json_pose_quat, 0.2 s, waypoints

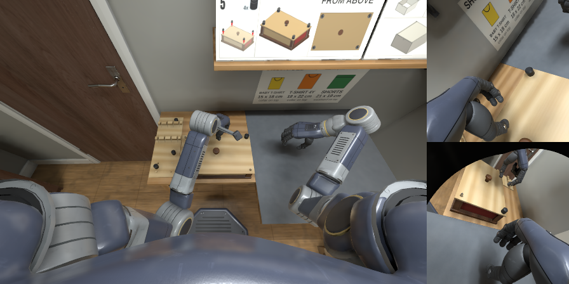R 416 -337 148, 0 0 -100, 38 92 0, 42, tips 15 18 124, 21 75 126, 4 76 126, -13 76 122, -27 78 110. L 470 -37 151, 0 0 -100, -90 44 0, 33, tips 15 -23 124, 24 -70 125, 6 -71 125, -10 -40 66, -21 -39 59. Base. Head 0 60. Camera 100 -2 724, 50 0 -87, 0 -100 0
{"right": {"position": [0.416, -0.337, 0.148], "rotation": [0.001, -0.196, -0.981, -0.001], "gripper": 0.042, "thumb": [0.015, 0.018, 0.124], "index": [0.021, 0.075, 0.126], "middle": [0.004, 0.076, 0.126], "ring": [-0.013, 0.076, 0.122], "little": [-0.027, 0.078, 0.110]}, "left": {"position": [0.470, -0.037, 0.151], "rotation": [0.001, 0.529, -0.849, 0.002], "gripper": 0.033, "thumb": [0.015, -0.023, 0.124], "index": [0.024, -0.070, 0.125], "middle": [0.006, -0.071, 0.125], "ring": [-0.010, -0.040, 0.066], "little": [-0.021, -0.039, 0.059]}, "base": [0.000, 0.000, 0.000], "head": [0.001, 1.048]}

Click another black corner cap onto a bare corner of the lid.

{"right": {"rotation": [-0.001, -0.199, -0.980, 0.001], "middle": [0.004, 0.075, 0.126], "ring": [-0.013, 0.075, 0.122]}, "left": {"position": [0.465, 0.010, 0.150], "rotation": [0.001, 0.530, -0.848, 0.001], "gripper": 0.035, "thumb": [0.015, -0.022, 0.125], "index": [0.024, -0.071, 0.125], "middle": [0.006, -0.072, 0.125], "little": [-0.021, -0.039, 0.060]}}
